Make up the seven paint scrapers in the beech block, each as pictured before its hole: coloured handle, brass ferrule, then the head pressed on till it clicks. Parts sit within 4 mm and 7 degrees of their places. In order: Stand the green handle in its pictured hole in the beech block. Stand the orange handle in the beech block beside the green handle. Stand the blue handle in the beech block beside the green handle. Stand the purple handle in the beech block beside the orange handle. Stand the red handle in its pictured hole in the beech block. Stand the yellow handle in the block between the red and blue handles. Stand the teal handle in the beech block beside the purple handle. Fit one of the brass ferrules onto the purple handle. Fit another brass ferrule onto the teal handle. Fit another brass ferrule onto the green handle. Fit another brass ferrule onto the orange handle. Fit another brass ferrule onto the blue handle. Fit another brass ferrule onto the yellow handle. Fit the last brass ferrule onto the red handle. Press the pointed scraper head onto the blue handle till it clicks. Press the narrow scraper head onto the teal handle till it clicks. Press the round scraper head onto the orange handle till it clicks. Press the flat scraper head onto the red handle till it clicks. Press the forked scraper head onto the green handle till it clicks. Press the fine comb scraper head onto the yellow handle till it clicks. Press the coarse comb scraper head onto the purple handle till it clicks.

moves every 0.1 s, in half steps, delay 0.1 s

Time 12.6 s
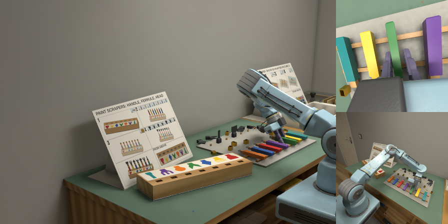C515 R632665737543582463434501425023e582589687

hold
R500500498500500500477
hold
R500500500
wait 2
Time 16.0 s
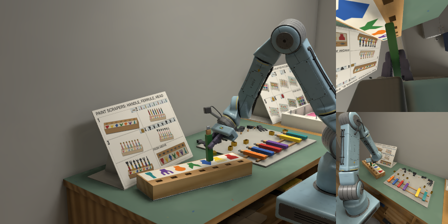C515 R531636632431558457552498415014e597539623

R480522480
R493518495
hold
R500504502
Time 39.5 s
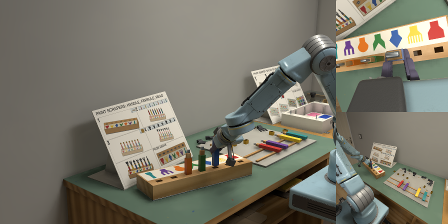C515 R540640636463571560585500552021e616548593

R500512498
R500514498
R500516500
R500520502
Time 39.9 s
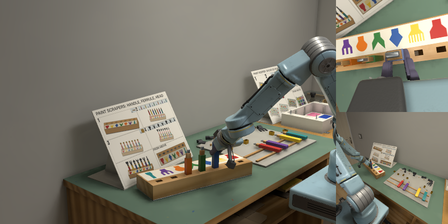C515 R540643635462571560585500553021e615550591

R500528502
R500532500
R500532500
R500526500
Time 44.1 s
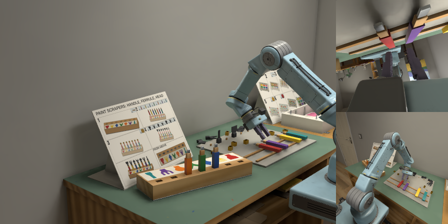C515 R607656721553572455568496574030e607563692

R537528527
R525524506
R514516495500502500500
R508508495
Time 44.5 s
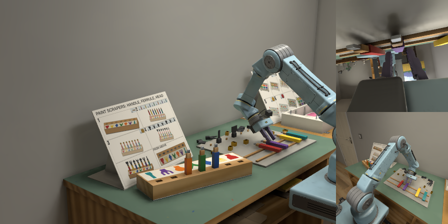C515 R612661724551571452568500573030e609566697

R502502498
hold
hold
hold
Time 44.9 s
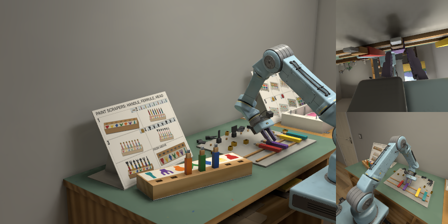C515 R613661724551571452568500573030e609566697

R508508495502498500500
R515516493
R515518491500498500500
R511514493
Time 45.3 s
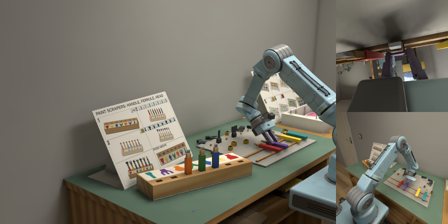C515 R615664723551572453568500574030e609566697

R508508495
R504504498
hold
hold
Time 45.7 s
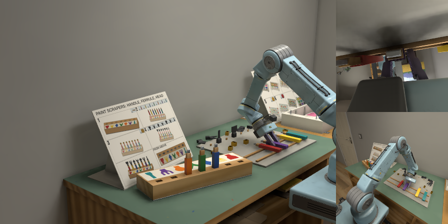C515 R616665722551572453567500574030e609566698

hold
R500500500500500500470
hold
hold
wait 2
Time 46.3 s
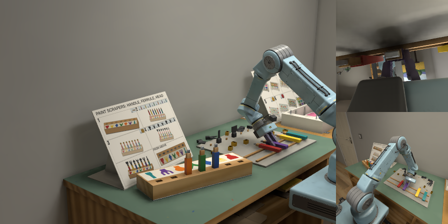C515 R616665722551572453567500574021e609566698

hold
R500490500
R498470500
R496446496e508468475
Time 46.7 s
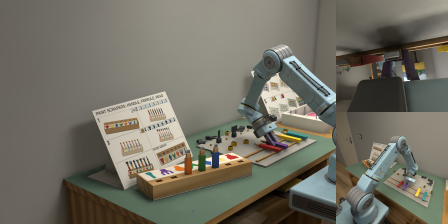C515 R616664722552572453567500574021e609565696

R493428493502500500500
R489410489504500502500
R485394487509500505500
R483384486515502509500
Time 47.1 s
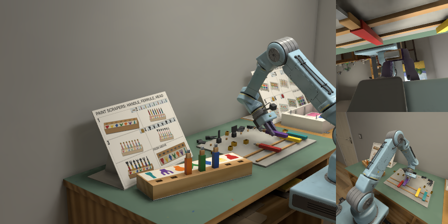C515 R614646720550574455567499574021e615552687

R480380484519502512500
R476384480521502514500
R469388475523502514500
R458394462524502516500
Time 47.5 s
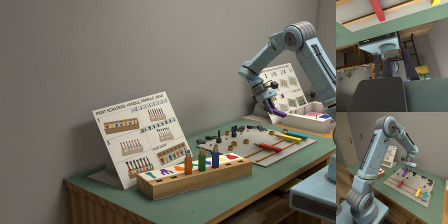C515 R609620716542584467569494572021e627537670

R445410447524502516500
R431430434524502516500
R423452425524502516500
R416474418524502518500
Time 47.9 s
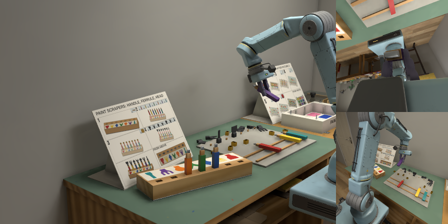C515 R596602704531594483571489569021e635530656

R413490412522504518500
R413498410522504518500
R411500412524502520500
R411502412522502520500
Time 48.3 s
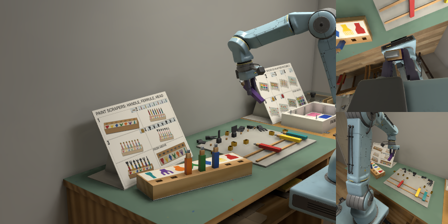C515 R577600685518598500574486566021e636528647

R413500414522504520500
R411500412522504520500
R411500412522504520500
R411500414522504520500
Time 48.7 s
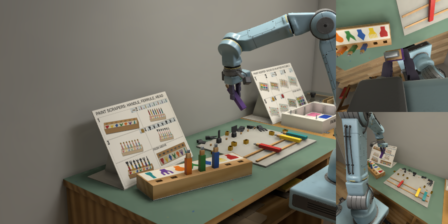C515 R557600666504599516578487561021e631529641

R411500412522502520500
R411500410520502520500
R411500410520502522500
R413500412520502522500
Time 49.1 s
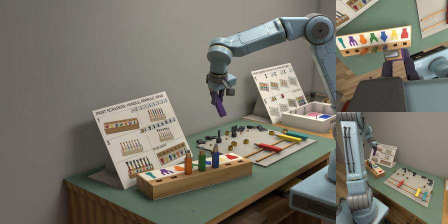C515 R538599646490594532581489557021e620534632

R413502414522502522500
R414514416520504522500
R418534417520502522500
R429560430520502522500
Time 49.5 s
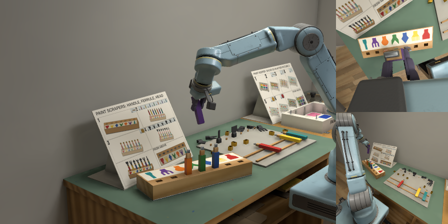C515 R518601627477585546584494554021e607544618

R443584445520502522500
R454602458518502520500
R465610469513500515500
R476606478509500511500
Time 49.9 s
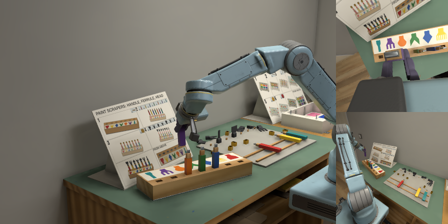C515 R506620616465574558585499552021e596558605

R482590484
R491564493502500502500
R496544498
R500524500
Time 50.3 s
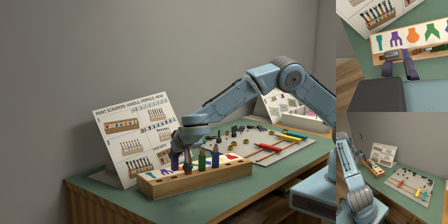C515 R503638612463570561585500552021e591566600

R500510500
R500504500
hold
hold
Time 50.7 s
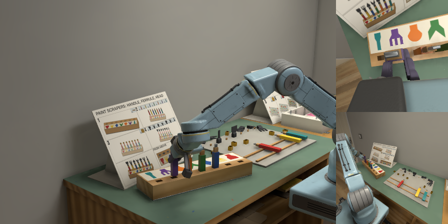C515 R502640612463570560585500552021e591567600

hold
R498506504
R498512504498500502500
R498516502
R500514500
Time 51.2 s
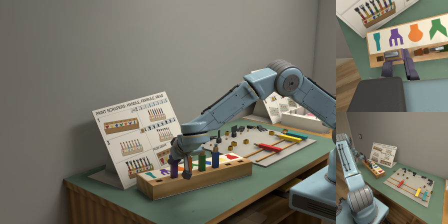C515 R502642613462570560585502552021e590567600

R500520500
R500528500
R500532500
R500532500
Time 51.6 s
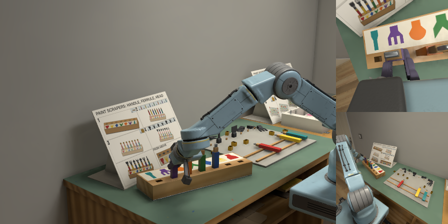C515 R502648613462570560585502552021e589570599

R500526500
R500518500
R500510500
hold
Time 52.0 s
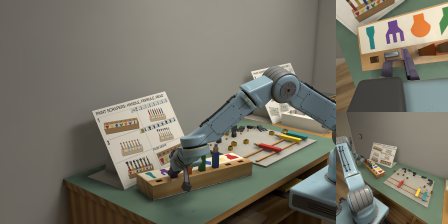C515 R502652613462570560585501552021e588572598

hold
hold
R500504502500500500500
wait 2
R500504500500500500510
R500504500500500500509
hold
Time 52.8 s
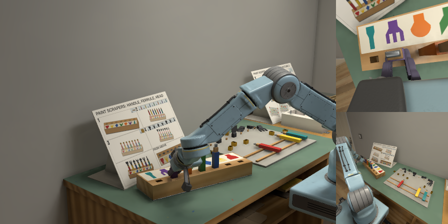C515 R502652613462570560585501553030e588572598

hold
R502496498
R503490490
R508476477
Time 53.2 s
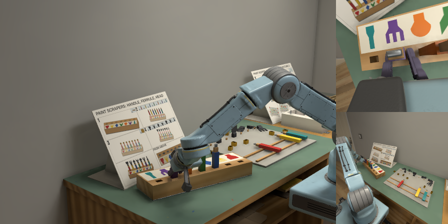C515 R502651612462570560585501553030e588572598

R517462466
R535456467500500498500
R556456477498500496500
R580466494493500493500
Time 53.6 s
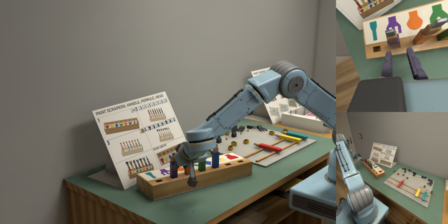C515 R510642605463571559585501553030e595564596

R604480514487500485500
R618488533480498478500
R619492545475498472500
R614498558473498468500
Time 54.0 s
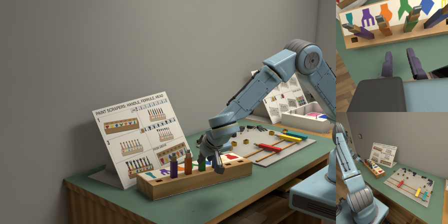C515 R534639611473583548584496554030e608547607

R605502570473498468500
R592504584473498470500
R585508592471496471500
R579510595469496471500
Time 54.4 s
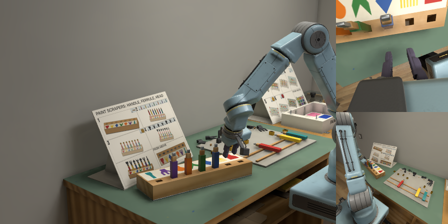C515 R555640628491595529581489558030e617536626

R578510597469496471500
R576510597469496473500
R576510599469496473500
R576508597469496473500
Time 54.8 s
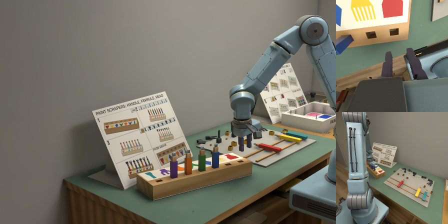C515 R572643649511599507576487563030e622533644

R576508597467496473500
R574510597467496475500
R568510598468496477500
R560514605468496477500
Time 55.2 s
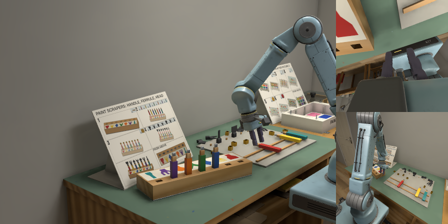C515 R589645670529594483572490568030e624535661

R549518610468496477500
R535524613466496477500
R521526613466496479500
R513530611470496481500
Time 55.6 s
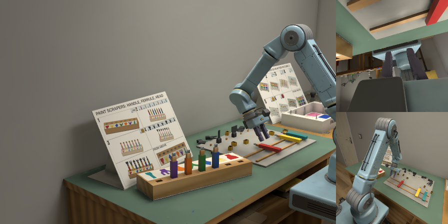C515 R597649695544581461569497572030e618548683

R506530608476498484500
R508534590485498489500
R517542555
R522540520
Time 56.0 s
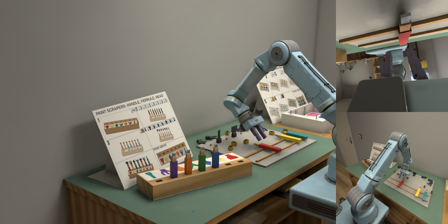C515 R600657714551572452568500573030e614562698

R518528500500500500500
R511516493
R503508494
hold
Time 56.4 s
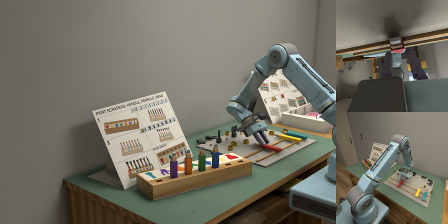C515 R603661713551571452568500573030e614564700

R500500500
hold
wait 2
R508508495
R517516490
